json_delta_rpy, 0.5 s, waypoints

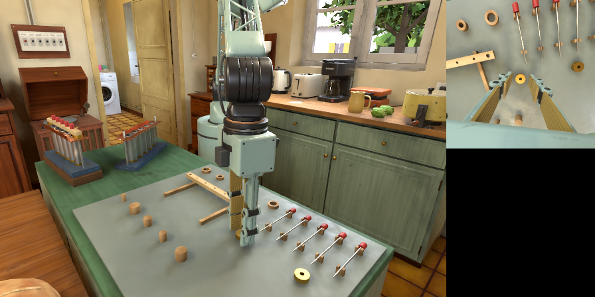R 867 -369 38, 0 0 -100, 100 -8 0, 49. Base. Camera 1318 -637 426, -85 41 -34, 44 90 0

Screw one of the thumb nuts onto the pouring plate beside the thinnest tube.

{"arm": {"position": {"x": 0.1, "y": 0.0, "z": 0.0}, "rotation": {"roll": 0.0, "pitch": -0.1, "yaw": 0.0}, "grip": 0.11}, "base": {"forward": 0.0, "left": 0.1, "turn_left": 0.0}}
